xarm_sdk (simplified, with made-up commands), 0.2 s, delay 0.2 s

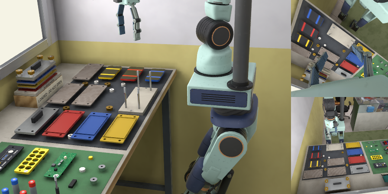R 361 -5 290, 0 0 -100, -77 64 0, 97. Base. Camera -194 1584 776, 27 -87 -41, -96 -28 -5
arm.set_servo_cartesian([360.7, -5.0, 289.8, 180.0, -0.1, -129.5])
arm.set_gripper_position(598)
base.move(0.0, 0.0, 0.0)

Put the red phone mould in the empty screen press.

arm.set_servo_cartesian([351.2, -6.3, 235.6, 180.4, 0.0, -113.2])
base.move(0.2, -0.1, 0.0)
